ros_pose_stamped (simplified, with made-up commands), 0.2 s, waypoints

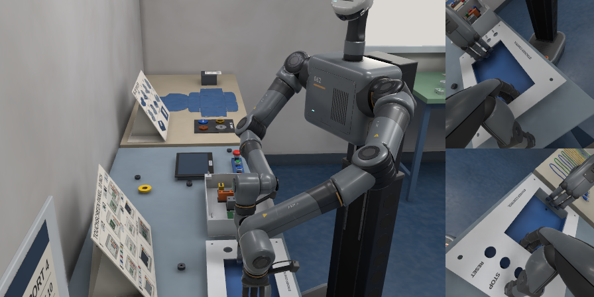R 478 84 43, -17 -37 -91, 40 82 -41, 64, tips 17 7 124, 27 88 125, 6 87 125, -16 88 121. L 601 344 43, 16 37 -92, 39 83 40, 64, tips 17 -7 124, 27 -88 124, 6 -87 124, -16 -88 121. Base. Camera 1133 1101 928, -44 -80 -41, -88 48 1
right_pose: {position: {x: 0.4777, y: 0.0843, z: 0.0434}, orientation: {x: -0.218, y: -0.954, z: 0.204, w: 0.042}}
right_gripper: {position: 0.0639}
right_thumb: {thumb_x: 0.0166, thumb_y: 0.0071, thumb_z: 0.1239}
right_index: {index_x: 0.0273, index_y: 0.0880, index_z: 0.1248}
right_middle: {middle_x: 0.0056, middle_y: 0.0869, middle_z: 0.1248}
right_ring: {ring_x: -0.0163, ring_y: 0.0882, ring_z: 0.1210}
left_pose: {position: {x: 0.6012, y: 0.3440, z: 0.0434}, orientation: {x: 0.215, y: 0.955, z: 0.201, w: 0.040}}
left_gripper: {position: 0.0641}
left_thumb: {thumb_x: 0.0170, thumb_y: -0.0067, thumb_z: 0.1239}
left_index: {index_x: 0.0273, index_y: -0.0879, index_z: 0.1245}
left_middle: {middle_x: 0.0056, middle_y: -0.0867, middle_z: 0.1244}
left_ring: {ring_x: -0.0162, ring_y: -0.0877, ring_z: 0.1210}
base: {forward: 0.0000, left: 0.0000, turn_left: 0.000}

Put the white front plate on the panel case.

right_pose: {position: {x: 0.4774, y: 0.0841, z: 0.0584}, orientation: {x: -0.218, y: -0.954, z: 0.204, w: 0.041}}
right_gripper: {position: 0.0632}
right_thumb: {thumb_x: 0.0166, thumb_y: 0.0068, thumb_z: 0.1239}
right_index: {index_x: 0.0272, index_y: 0.0864, index_z: 0.1249}
right_ring: {ring_x: -0.0166, ring_y: 0.0870, ring_z: 0.1209}
left_pose: {position: {x: 0.6015, y: 0.3445, z: 0.0582}, orientation: {x: 0.215, y: 0.955, z: 0.202, w: 0.041}}
left_thumb: {thumb_x: 0.0169, thumb_y: -0.0067, thumb_z: 0.1238}
left_index: {index_x: 0.0273, index_y: -0.0866, index_z: 0.1246}
left_middle: {middle_x: 0.0056, middle_y: -0.0869, middle_z: 0.1244}
left_ring: {ring_x: -0.0166, ring_y: -0.0867, ring_z: 0.1210}
base: {forward: 0.0001, left: 0.0000, turn_left: 0.000}
